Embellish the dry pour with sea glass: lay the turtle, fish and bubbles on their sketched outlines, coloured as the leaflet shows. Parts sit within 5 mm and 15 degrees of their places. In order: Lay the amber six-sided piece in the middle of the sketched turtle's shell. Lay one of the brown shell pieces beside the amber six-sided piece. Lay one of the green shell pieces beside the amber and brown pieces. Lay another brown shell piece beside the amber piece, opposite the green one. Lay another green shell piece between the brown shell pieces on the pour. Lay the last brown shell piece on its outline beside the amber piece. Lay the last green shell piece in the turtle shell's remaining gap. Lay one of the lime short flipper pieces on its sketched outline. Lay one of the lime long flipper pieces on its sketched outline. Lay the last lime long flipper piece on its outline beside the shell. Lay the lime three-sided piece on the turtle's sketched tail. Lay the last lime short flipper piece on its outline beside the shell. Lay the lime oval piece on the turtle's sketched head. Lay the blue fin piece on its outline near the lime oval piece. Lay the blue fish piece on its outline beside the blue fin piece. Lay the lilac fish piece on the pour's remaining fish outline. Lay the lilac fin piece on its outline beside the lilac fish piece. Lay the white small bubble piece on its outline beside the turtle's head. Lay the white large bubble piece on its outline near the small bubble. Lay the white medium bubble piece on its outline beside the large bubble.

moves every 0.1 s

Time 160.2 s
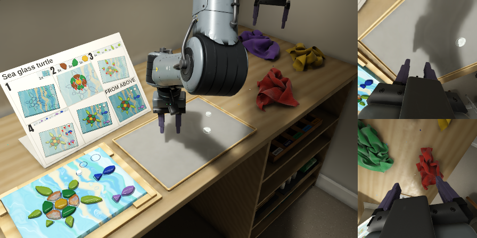C538 R581621546500600500596500471094e636561481 L493666444500600500600500501039e514569369

L542504523500491500500
L542508524500491500500
L541512523501492500500
L538513521501492500500
L530512516500493500500
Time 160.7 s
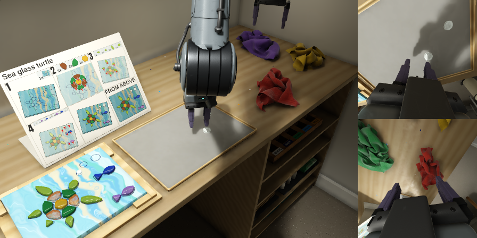C538 R581621546500600500596500471094e636561481 L516670457500600500598500518039e512574377

L521509512500495500500
L510505506
hold
L500500500
hold
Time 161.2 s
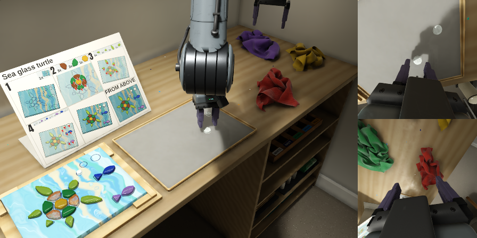C538 R581621546500600500596500471094e636561481 L521673461500600500598500522039e512577381

L500501500
L500507500
L500514500
L500514500
L500510500500500500473
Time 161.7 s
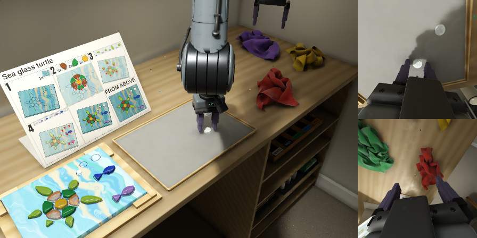C538 R581621546500600500596500471094e636561481 L521678461500600500598500522039e513578383

L500506500
hold
hold
hold
hold
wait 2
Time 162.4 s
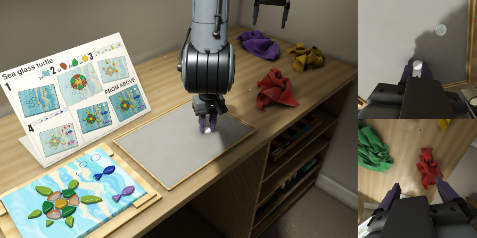C538 R581621546500600500596500471094e636561481 L521679461500600500598500522024e513578383

L500493500
L499485500
L493477497500498500500
L484472493500496500500
L472476488500495500500
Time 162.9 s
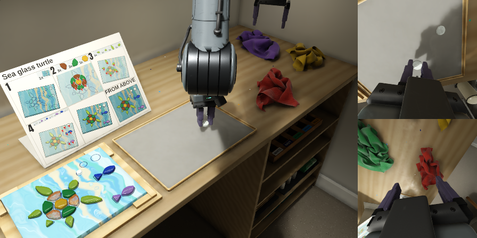C538 R581621546500600500596500471094e636561481 L518670459500600500597500525024e513575378

L463484485500495500500
L457493482500495500500
L455498481500495500500
L455500481500495500500
L455500482500495500500
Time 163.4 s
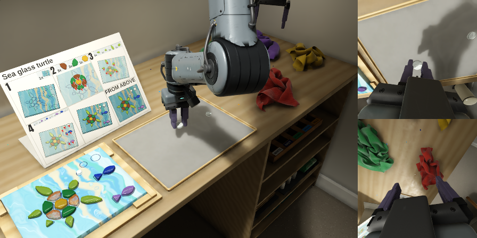C538 R581621546500600500596500471094e636561481 L495665449500600501594499534024e525572373

L455500482499495501500
L456500481499495501500
L455500481500496500500
L456500481500496500500
L455500482500495500500
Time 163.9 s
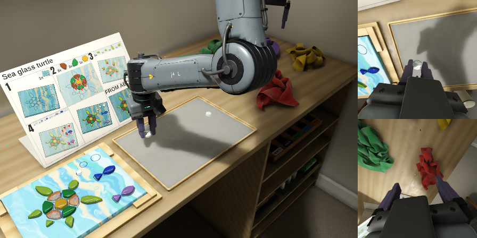C538 R581621546500600500596500471094e636561481 L473665439500600500591500541024e529576383

L455500481500495500500
L455501482499495500500
L455502481499495500500
L455503481500495500500
L458504482500495500500
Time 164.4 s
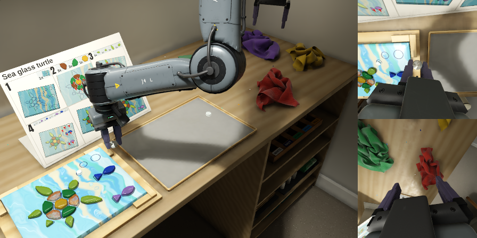C538 R581621546500600500596500471094e636561481 L449666428501600500587499550024e517581392

L466504486500496501500
L476503490
L489501495499499500500
L497500499
L500500500
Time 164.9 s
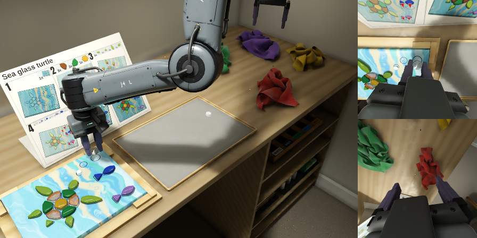C538 R581621546500600500596500471094e636561481 L436668422500600500584500554024e508581393

hold
hold
hold
L500506500
L499512500
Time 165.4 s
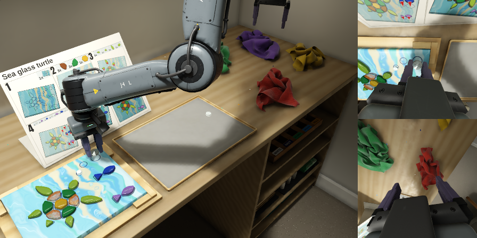C538 R581621546500600500596500471094e636561481 L436670422500600500584500554024e508581393

L499512500
L500509500501500501510
L501506500501500500507
L501503499500500500500
hold
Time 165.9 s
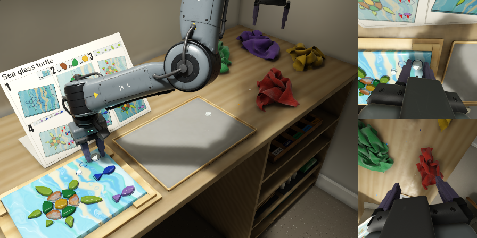C538 R581621546500600500596500471094e636561481 L435673422500600500584500554032e506581392

hold
L500500500
hold
hold
L500493500
L502486502
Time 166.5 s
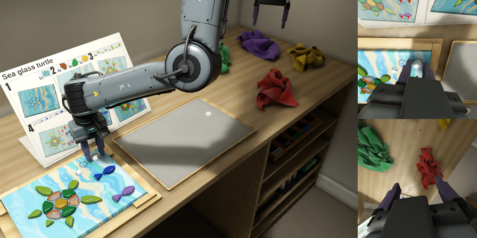C538 R581621546500600500596500471094e636561481 L436672422500600500584500554031e507581392

L512483508
L525484516
L534490522
L538496526
L540499527
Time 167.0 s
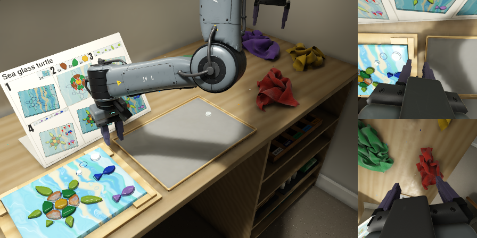C538 R581621546500600500596500471094e636561481 L449665431500600500584500554031e519581393

L541500527
L541501527
L540501527
L540500527
L540500527
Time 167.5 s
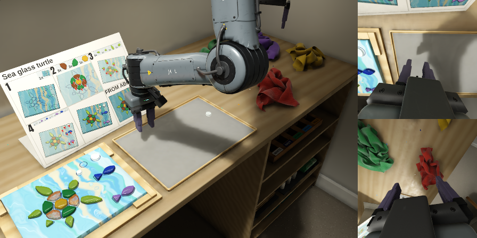C538 R581621546500600500596500471094e636561481 L473665449500600500584500554031e527579387

L541500526
L540500527
L540500527
L540500527
L540500527
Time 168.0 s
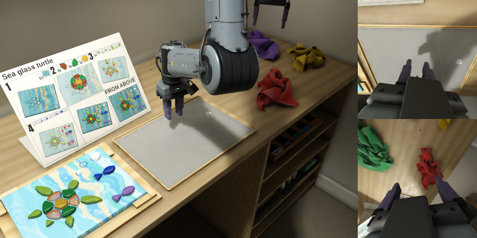C538 R581621546500600500596500471094e636561481 L495665464500600500584500554031e522578384

L540501527
L540504527
L540508526
L540512526
L537514525
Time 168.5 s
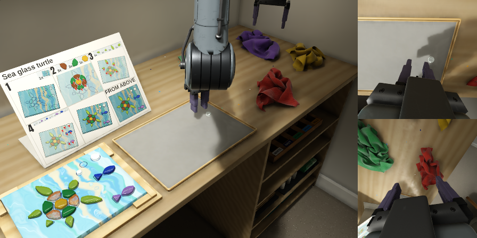C538 R581621546500600500596500471094e636561481 L517670479500600500584500554031e514582393

L529512520
L520508513
L510504506
hold
hold
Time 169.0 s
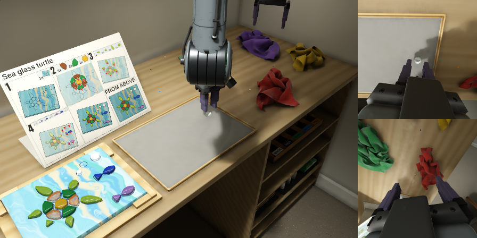C538 R581621546500600500596500471094e636561481 L524673484500600500584500554031e514584401

hold
L501508501
L501515501
L500514501
L499510500
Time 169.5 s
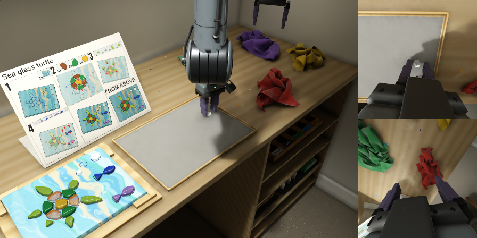C538 R581621546500600500596500471094e636561481 L524678485500600500584500554031e515584403

L499505500
L500501500
hold
L500501500500500500476
L500501500
hold
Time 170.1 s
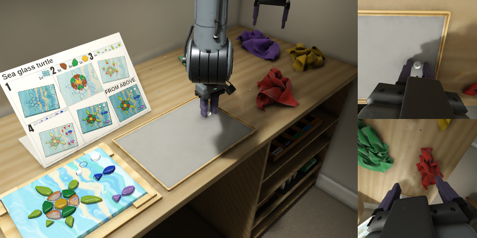C538 R581621546500600500596500471094e636561481 L524679485500600500584500554031e515584404

hold
hold
hold
hold
hold
L500494500
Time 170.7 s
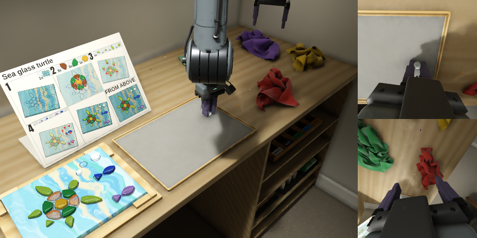C538 R581621546500600500596500471094e636561481 L524679485500600500584500554018e515584404

L499486499
L493476495
L485471490
L475476482
L466485476
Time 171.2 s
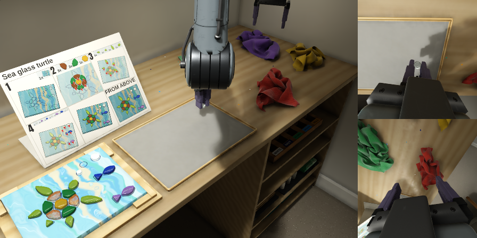C538 R581621546500600500596500471094e636561481 L516666479500600500584500554018e514582394

L461493472
L459498472
L459500472
L459500472e513494489
L459500472
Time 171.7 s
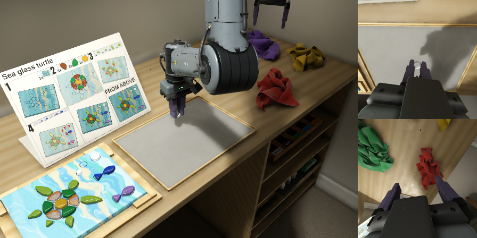C538 R581621546500600500596500471094e636561480 L496665464500600500584500554018e522578384

L458500472
L459500472
L459500472
L459500472
L459500472
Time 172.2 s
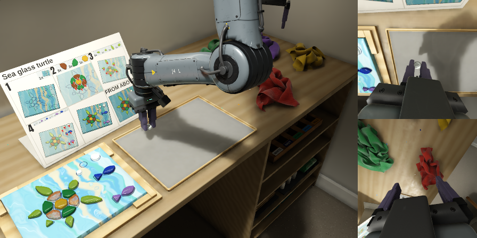C538 R581621546500600500596500471094e636561480 L471665446500600501584500554018e529578387

L459500472
L459500472
L459500473
L459500473
L459501472
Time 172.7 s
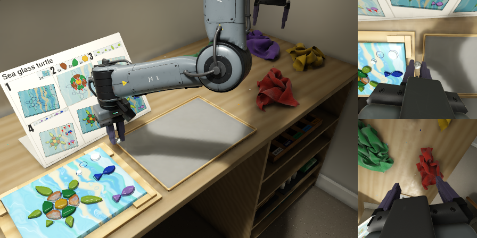C538 R581621546500600500596500471094e636561480 L449666430500600501584500554018e522581393

L458502472
L458503472
L461504473
L469504478
L479503485
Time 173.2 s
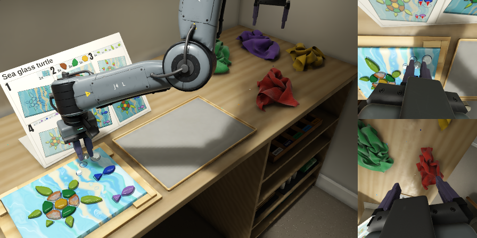C538 R581621546500600500596500471094e636561480 L431667416500600500584500554018e505581393

L490501493
hold
L500500500
hold
L500501500
L500506501
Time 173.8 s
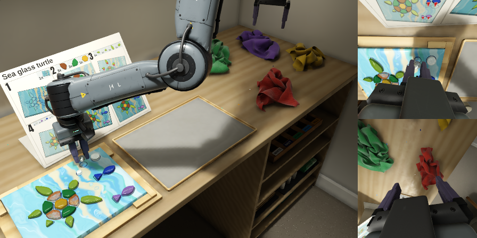C538 R581621546500600500596500471094e636561481 L428668414500600500584500554018e503580392

L500511501
L500511501
L501510500500500500510
L501506500500500500507
L500502500
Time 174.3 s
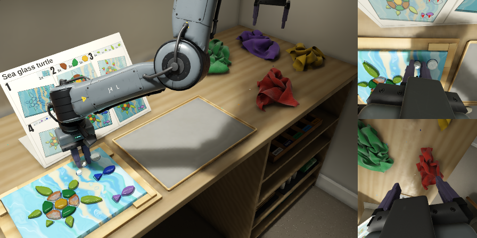C538 R581621546500600500596500471094e636561480 L428673415500600500584500554018e501580392

hold
hold
hold
hold
hold
L500494499
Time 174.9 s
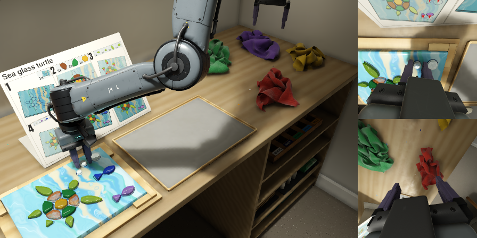C538 R581621546500600500596500471094e636561481 L428673415500600500584500554025e501580392

L500487498500500500540
L502484492500500500540
L504483485500500500540
L504482478500500500540
L504481475500500500540
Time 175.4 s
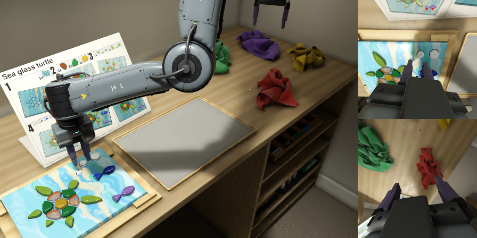C538 R581621546500600500596500471094e636561481 L430664409500600500584500554033e505580390

L505480472500500499540
L506480470500500499540
L506480468500500500532
L507481466
L506480464e497484466
